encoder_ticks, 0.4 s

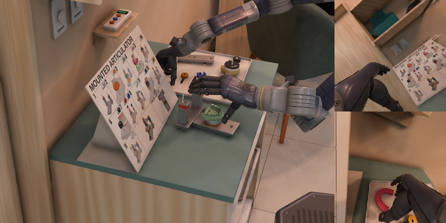R joints 11 68 -89 37 39 -50 88, 730 -144 30, 15 21 -97, 80 -59 0, 58, tips 15 -3 124, 15 96 126, 6 44 74, -10 41 66, -21 39 59. L joints 9 38 50 102 46 -94 -57, 532 386 278, 65 -18 -74, -71 19 -68, 96, tips 15 12 123, 21 -106 124, 4 -106 125, -13 -107 122, -28 -104 102. Torso joints 559. Base. Camera 493 1594 1054, 10 -82 -56, -99 -14 3
2175,2825,1034,2472,2493,1484,3048,58,15,-3,124,15,96,126,6,44,74,-10,41,66,-21,39,59,2154,2485,2615,3203,2566,980,1402,96,15,12,123,21,-106,124,4,-106,125,-13,-107,122,-28,-104,102,559,0,0,2048

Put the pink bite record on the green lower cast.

2165,2813,1036,2449,2486,1501,3050,58,15,-3,124,15,96,126,6,44,74,-10,41,66,-21,39,59,2154,2485,2615,3203,2566,980,1403,96,15,12,123,21,-106,124,4,-106,125,-13,-107,122,-28,-104,102,559,0,0,2048
